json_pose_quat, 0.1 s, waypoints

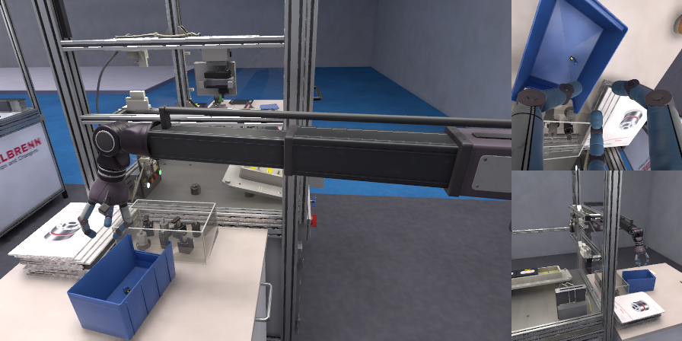R 1074 -95 209, 28 9 -96, 95 -14 26, 44, tips 0 -30 146, 26 15 147, -26 15 146. Camera 608 503 669, 12 -90 -43, -99 -12 -3
{"arm": {"position": [1.074, -0.095, 0.209], "rotation": [0.060, 0.744, 0.651, 0.135], "gripper": 0.044, "thumb": [0.000, -0.030, 0.146], "index": [0.026, 0.015, 0.147], "middle": [-0.026, 0.015, 0.146]}}

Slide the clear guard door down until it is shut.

{"arm": {"position": [1.074, -0.095, 0.249], "rotation": [0.057, 0.745, 0.651, 0.132], "thumb": [0.000, -0.031, 0.146], "index": [0.026, 0.015, 0.146]}}
